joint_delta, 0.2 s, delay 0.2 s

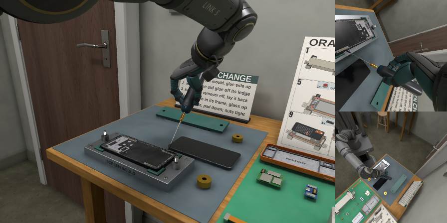R joints 21 56 48 61 4 65 -114, 594 148 119, 35 14 -93, -38 92 0, 21, tips 12 21 104, 19 55 105, 5 55 105. Torso joints 514. Base. Camera 255 -271 286, 52 78 -34, 83 -55 2

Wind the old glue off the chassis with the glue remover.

R501495502511502493502485t502517495i499492498m499492497 B500500500
